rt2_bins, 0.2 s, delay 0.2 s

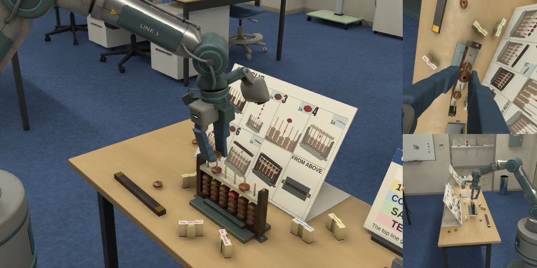R 585 -285 164, 14 4 -99, 97 21 15, 23. Base. Camera 54 -1127 709, 44 78 -45, 87 -49 1

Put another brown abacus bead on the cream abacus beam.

0 129 126 128 128 128 127 221 128 128 128
